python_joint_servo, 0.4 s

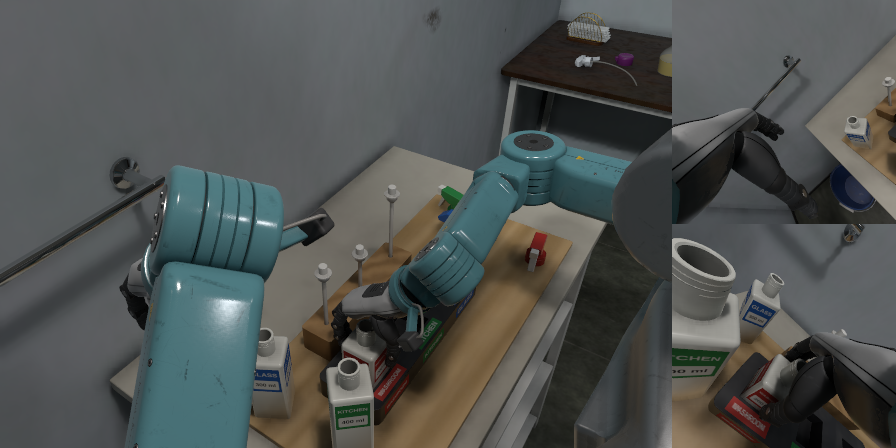R joints 98 8 -89 109 50 -94 94, 476 55 101, -1 3 -100, 100 9 -1, 63, tips 14 7 124, 21 85 126, 4 85 125. L joints 127 65 -69 110 89 -101 44, 476 317 358, 0 0 -100, -100 0 0, 96, tips 15 12 123, 21 -106 124, 4 -106 125. Torso joints 213. Base. Camera 136 484 764, 53 -58 -62, -76 -65 -4
right.servo_j([1.715, 0.135, -1.551, 1.894, 0.869, -1.636, 1.648])
right.gripper.move(0.063)
right.move_thumb(0.014, 0.007, 0.124)
right.move_index(0.021, 0.085, 0.126)
right.move_middle(0.004, 0.085, 0.125)
left.servo_j([2.220, 1.135, -1.213, 1.925, 1.545, -1.757, 0.772])
left.gripper.move(0.096)
left.move_thumb(0.015, 0.012, 0.123)
left.move_index(0.021, -0.106, 0.124)
left.move_middle(0.004, -0.106, 0.125)
torso.move(0.213)
base.move(0.000, 0.000, 0.000)

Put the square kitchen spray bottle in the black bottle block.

right.servo_j([1.767, 0.131, -1.480, 1.893, 0.939, -1.684, 1.617])
right.gripper.move(0.071)
right.move_thumb(0.015, 0.004, 0.124)
right.move_index(0.021, 0.089, 0.125)
right.move_middle(0.004, 0.090, 0.125)
left.servo_j([2.219, 1.136, -1.213, 1.926, 1.545, -1.756, 0.773])
